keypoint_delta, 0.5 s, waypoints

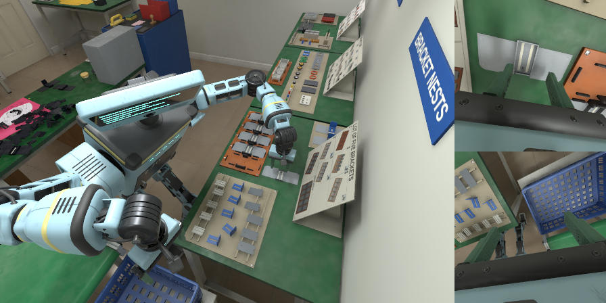R -173 613 212, 0 100 0, -54 0 -84, 110. L 223 881 713, 0 100 0, -93 0 37, 57. Base. Camera 923, -2 73 68, 100 3 0

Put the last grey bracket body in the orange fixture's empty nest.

R500500500499500501499500501 L510504490500499501500499501 B500500500
